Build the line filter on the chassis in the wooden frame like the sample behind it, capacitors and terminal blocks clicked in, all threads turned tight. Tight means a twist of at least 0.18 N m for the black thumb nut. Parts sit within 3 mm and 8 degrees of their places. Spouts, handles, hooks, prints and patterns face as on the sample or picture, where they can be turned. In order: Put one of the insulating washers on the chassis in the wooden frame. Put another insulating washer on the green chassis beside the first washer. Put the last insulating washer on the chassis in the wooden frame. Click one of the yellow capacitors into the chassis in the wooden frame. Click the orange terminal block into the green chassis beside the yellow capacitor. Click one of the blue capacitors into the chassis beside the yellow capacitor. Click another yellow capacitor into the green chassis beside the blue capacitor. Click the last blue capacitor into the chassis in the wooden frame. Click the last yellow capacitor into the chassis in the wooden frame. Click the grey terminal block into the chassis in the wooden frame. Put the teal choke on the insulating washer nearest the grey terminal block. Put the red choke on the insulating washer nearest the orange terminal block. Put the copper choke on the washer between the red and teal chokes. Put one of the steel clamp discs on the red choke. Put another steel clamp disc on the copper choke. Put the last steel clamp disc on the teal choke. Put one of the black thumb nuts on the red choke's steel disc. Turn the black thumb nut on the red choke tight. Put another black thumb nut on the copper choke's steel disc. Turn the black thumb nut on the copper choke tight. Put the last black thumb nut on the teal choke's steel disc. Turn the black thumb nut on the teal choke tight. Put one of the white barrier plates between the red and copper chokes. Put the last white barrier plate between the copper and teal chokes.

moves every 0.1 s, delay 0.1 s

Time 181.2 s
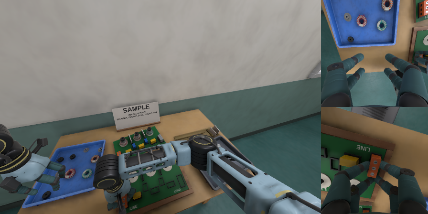C536 R463638286500600499414500448013t518485628i519515629m481504630r481495631e537585303 L408603286500600500598500518045t519530631i519470631m481470631r481531631e373555218

R501499500
R501498500
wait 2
Rt500521490i500468481m500467475r500533475
Rt500508498i500488496m500487494r500513494
Rt500499500i500501500m500501500r500499500
Rt500497500i500503500m500503500r500497500
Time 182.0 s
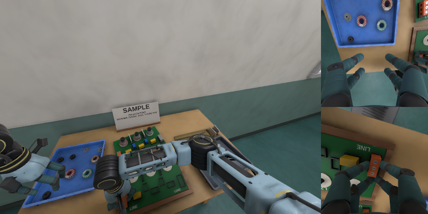C536 R463638286500600500415500448015t518485629i519516630m481505631r481494631e537585303 L408603286500600500598500518045t519530631i519470631m481470631r481531631e373555218

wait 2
Rt500498500i500502500m500502500r500498500
Rt500501500r500498500
Rt500502500i500501500m500507500r500493500
Rt500501501i500499501m500511500r500489500
Rt500499501i500499501m500510500
